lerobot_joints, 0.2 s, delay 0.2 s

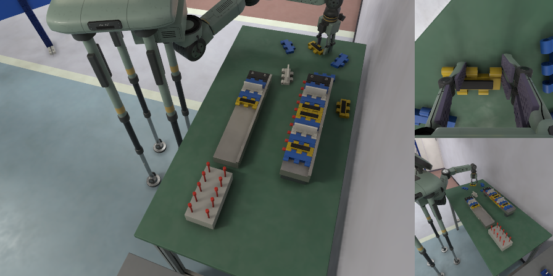R joints -45 107 97 69 71 90 -54, 841 109 20, 0 0 -100, 51 -86 0, 53. Torso joints 588. Base. Camera 418 -1124 1035, -9 58 -81, 100 3 -9
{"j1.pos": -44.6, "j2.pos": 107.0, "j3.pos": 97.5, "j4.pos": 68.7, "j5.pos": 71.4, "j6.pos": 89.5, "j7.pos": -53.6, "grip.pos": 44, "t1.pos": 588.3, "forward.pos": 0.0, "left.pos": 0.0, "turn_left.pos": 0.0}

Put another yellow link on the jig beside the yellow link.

{"j1.pos": -45.5, "j2.pos": 109.5, "j3.pos": 95.3, "j4.pos": 70.9, "j5.pos": 69.9, "j6.pos": 91.5, "j7.pos": -51.5, "grip.pos": 37, "t1.pos": 588.4, "forward.pos": -0.2, "left.pos": -0.1, "turn_left.pos": 0.0}
